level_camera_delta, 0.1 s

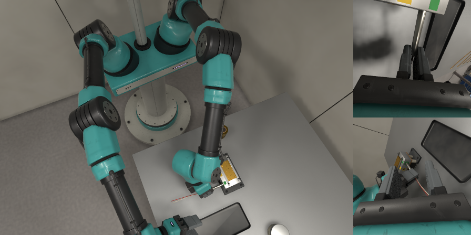R 50 813 -25, 87 43 26, -14 71 -69, 44. L 104 916 95, 39 84 -36, 33 -50 -80, 8. Camera 1783, -1 92 40, 100 1 0

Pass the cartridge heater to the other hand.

R500500500 L504499502500500500492
